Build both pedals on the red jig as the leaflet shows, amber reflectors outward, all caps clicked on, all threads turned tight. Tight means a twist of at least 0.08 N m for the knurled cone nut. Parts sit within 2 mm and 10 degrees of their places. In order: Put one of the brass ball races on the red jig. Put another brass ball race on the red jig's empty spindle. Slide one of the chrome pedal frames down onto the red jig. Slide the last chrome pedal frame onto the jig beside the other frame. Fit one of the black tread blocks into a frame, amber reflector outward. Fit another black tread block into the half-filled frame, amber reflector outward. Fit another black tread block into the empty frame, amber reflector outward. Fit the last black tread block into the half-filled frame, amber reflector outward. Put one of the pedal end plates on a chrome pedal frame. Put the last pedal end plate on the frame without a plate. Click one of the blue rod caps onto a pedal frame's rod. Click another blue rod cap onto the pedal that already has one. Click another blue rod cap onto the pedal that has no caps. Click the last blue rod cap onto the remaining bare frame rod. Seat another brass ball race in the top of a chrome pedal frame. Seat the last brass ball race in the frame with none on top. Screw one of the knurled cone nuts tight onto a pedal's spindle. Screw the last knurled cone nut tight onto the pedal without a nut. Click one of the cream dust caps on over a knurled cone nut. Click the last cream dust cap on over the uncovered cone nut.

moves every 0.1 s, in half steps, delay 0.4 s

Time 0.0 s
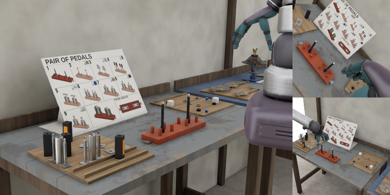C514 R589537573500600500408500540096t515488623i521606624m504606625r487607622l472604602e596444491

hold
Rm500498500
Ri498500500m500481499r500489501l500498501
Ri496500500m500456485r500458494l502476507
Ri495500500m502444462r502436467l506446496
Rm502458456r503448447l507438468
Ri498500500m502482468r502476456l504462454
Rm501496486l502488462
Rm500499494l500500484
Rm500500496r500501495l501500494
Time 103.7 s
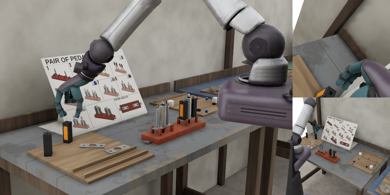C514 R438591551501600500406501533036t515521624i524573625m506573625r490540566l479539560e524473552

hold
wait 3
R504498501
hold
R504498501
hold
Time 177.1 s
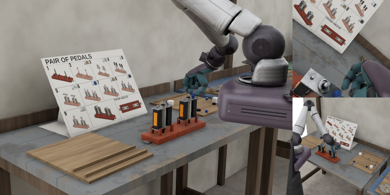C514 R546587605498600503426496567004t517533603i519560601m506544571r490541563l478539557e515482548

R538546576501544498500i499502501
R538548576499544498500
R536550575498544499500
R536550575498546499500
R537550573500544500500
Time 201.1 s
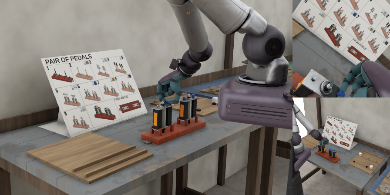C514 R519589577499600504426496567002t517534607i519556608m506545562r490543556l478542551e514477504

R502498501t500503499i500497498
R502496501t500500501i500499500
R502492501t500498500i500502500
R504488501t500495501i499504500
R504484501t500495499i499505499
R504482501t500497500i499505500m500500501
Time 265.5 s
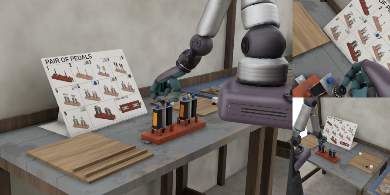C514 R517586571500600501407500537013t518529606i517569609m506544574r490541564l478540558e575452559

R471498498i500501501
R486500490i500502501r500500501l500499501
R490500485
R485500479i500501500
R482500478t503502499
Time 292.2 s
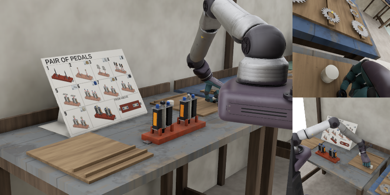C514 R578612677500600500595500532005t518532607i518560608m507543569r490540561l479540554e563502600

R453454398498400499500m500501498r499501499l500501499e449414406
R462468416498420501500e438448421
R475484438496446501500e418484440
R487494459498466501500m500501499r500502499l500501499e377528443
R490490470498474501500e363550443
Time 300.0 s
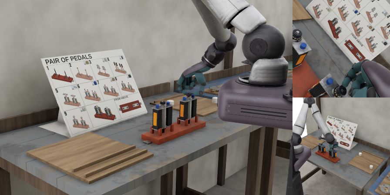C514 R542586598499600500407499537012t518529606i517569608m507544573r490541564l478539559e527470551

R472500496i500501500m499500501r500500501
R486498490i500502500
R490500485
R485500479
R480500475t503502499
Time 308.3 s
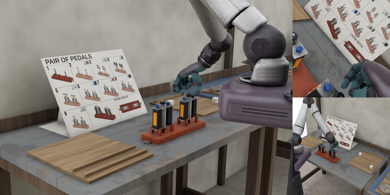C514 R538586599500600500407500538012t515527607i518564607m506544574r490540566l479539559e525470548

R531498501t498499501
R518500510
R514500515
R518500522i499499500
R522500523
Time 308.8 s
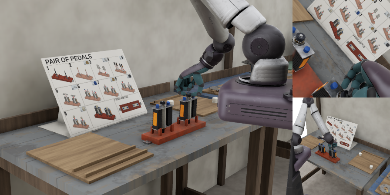C514 R540587596500600501407499537009t519530606i518565607m506544574r490540566l479539559e526470548

R523502521i500496500e498514522
R520502518i501495499
R497502512i501494499
R472500504
R463500499i500497499
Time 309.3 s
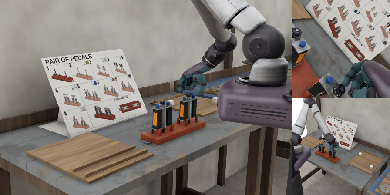C514 R542586599499600501407499537013t518529607i517569608m506544574r490540566l479539559e527470551

R472498496i500501500
R483498493500500500500
R489498488
R488500484
R483500480t502502499
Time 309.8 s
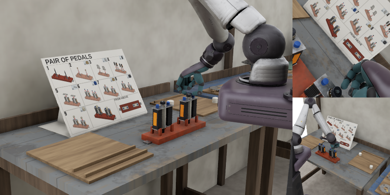C514 R541587601500600500407500537010t518529607i518563608m506544574r490540566l479539559e525472552

R481500480t502502498
R478500481
Rt502504497
R492500493
hold
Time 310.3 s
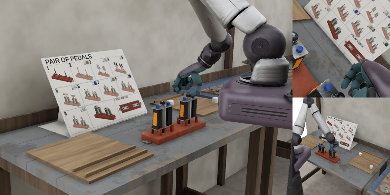C514 R538586598500600500407500537013t516526608i518565608m506544574r490540566l479539559e525470549

Rt499500501
Rt499499501
hold
R513500500
R529500500
R540500499
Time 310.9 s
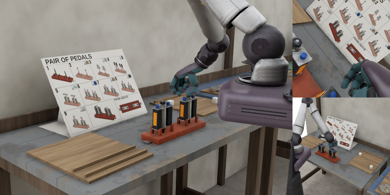C514 R535587596500600500407500537010t518530606i518565608m506544574r490540566l479539559e525469546

R535500500
R524500503e500508515
R515500506
R515500513
R518500518
R521500521
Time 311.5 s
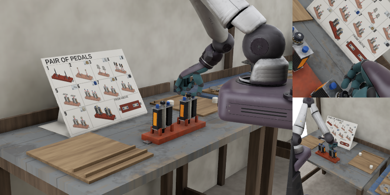C514 R540587596500600500407499537010t518529606i518565608m506544574r490540566l479539559e526470549

R522500519i500496498
R511500514i500495498
R486500506i500494498
R468500503
R466498500
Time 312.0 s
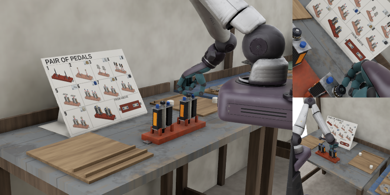C514 R542587599499600500407499537012t518529606i517569609m506544574r490540566l479539559e526471552

R478498498i499500500
R488498492i500501501
R489500486i500502501
R487500481
R482500478t502502499
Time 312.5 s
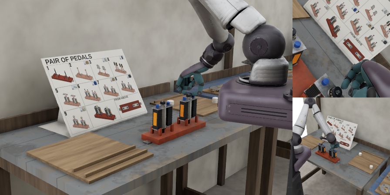C514 R540587601500600500407500537010t517529606i518563607m506544574r490540566l479539559e525472551

R479500479
R491502483t503504498e492500485
R513502491e496504505
R533500495t501503498
R535500500t499500500
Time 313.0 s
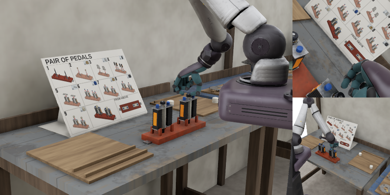C514 R538586599500600500407500537012t516527607i518565608m506544574r490540566l479539559e525470548

R527500502t499499501
R517500507t499498501
R515500513
R518500518i500498499
R520500518i500497499
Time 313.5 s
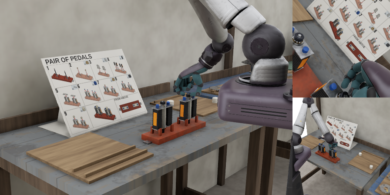C514 R540587596500600500407499537009t519531605i518565608m506544574r490540566l479539559e525470549

R522500519i500495498
R509500513i500494498
R485500508i500494498
R468500503i500495499
R468498501
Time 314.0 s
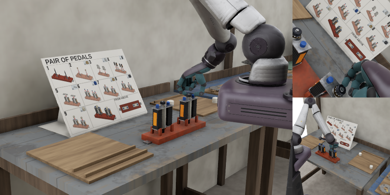C514 R542587598499600500407499537013t518529606i518569609m506544574r490540566l479539559e526471552

R478498496i499500500
R488498490i500502501
R489500486
R485500481
R481500480t502502499e492498477
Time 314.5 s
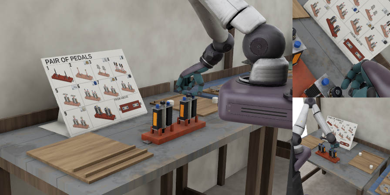C514 R540587601500600500407500537009t518529606i518563607m506544574r490540566l479539559e525472551

R480500477e491498474
R489500480t505503498e494498484
R510500486t505505497e501500502
R528500496t503504497
R535500500500502500500t500501500
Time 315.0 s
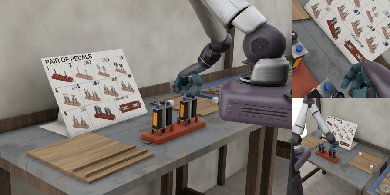C514 R538587599500600500407500538012t514527608i518565608m506544574r490540566l479539559e525470549

R526500504t499499501
R517500505t498498501
R516500511
R518500516
R521500521i500497498
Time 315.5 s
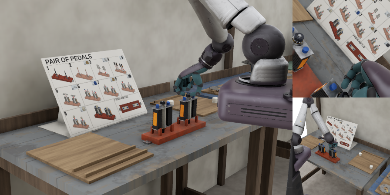C514 R539587596500600500407500537009t519531605i518565608m506544574r490540566l479539559e525471549

R522500519
R508500515i500494497
R486500506
R468500503i500496499
R469498499
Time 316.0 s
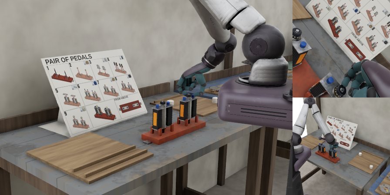C514 R542587599500600500407500538013t517529606i517569609m506544574r490540566l479539559e526471552

R478498498i500500501
R488498492i500501501
R489500486
R485500481i500501500
R492500483t503502499
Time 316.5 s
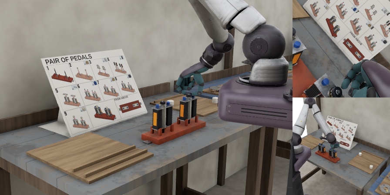C514 R540587601500600500407500538010t517529606i518564607m506544574r490540566l479539559e525472551

R505502489
R514502494t506503498e497508510
Rt505503499
hold
Rt499500500
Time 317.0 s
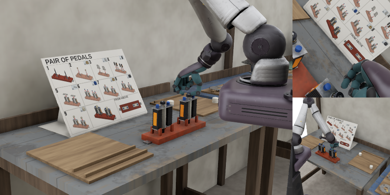C514 R538587599500600500408500538012t513527607i518565608m506544574r490540566l479539559e525470549

hold
Rt498499500
R502500501t499504500i500495500
R502502501
R502504501i500495500
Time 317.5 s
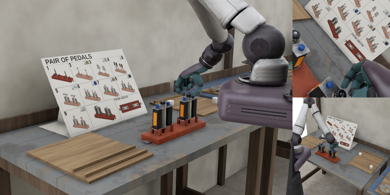C514 R540587598500600500407500538009t520530606i518565608m506544574r490540566l479539559e525471550

Rt500498500i500499500
Rt500504498i501494497m500500499r500500499
Rt501511495i502489494m501500497r500500497l501500498
R502500499500502500500t502516492i503485491
R504500499500514500500m500500497r500500497l501500497
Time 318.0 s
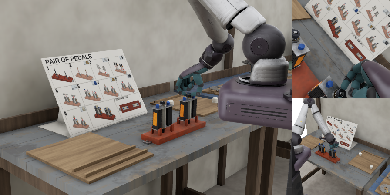C514 R540587598500600500407500538006t518532606i518562608m506544574r490540566l479539559e525472550

R504500499500528500500t502515493i503485492m500500497r500500497
R502500499500540500500t501510496i502489495m500500497l501500497
R502500499500544500500m500500497r500500497
R504502499500546500500t502512494i501487493m500500497r500500497l500500498
R504502499500546500500t503514493i501486492m500500497l500500498
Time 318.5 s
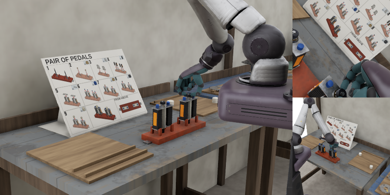C514 R540587599500600500409500541005t518532606i519561608m506544570r490540563l479539557e524472550

R504500499500546500500t504515492i503485491m500500497r499501497l500501498
R504500499500546500500t504516491i503484491m500500497
R504500499500546500500m500501498l500501499
R504500499500544500500r500501499l500501499
R501502496500532500500
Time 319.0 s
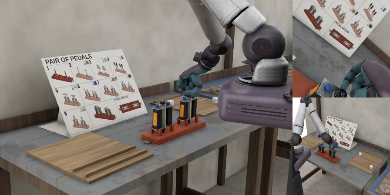C514 R540587598500600500424500565005t516533606i518561608m506544566r491540559l479539553e524469543

hold
Rt505516491r500502499l500501499
hold
hold
R501500498t503508496i498490495
